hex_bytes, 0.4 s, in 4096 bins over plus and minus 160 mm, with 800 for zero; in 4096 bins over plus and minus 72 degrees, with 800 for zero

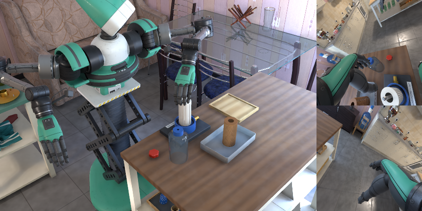R -391 758 837, 0 100 0, 45 0 -89, 96, tips 15 -12 123, 21 106 124, 4 106 125, -13 107 122, -28 104 102. L 58 726 1107, -1 100 0, 34 0 94, 69, tips 15 -5 125, 21 -89 126, 4 -89 125, -13 -88 122, -27 -90 109. Base. Camera 968, -3 57 82, 100 5 0

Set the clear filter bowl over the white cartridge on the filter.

8008008008008008000008008008008008008008008008008008008008008008007833D198B7FE7FD6F649A800800800800800800800800800800800800800800800800800800
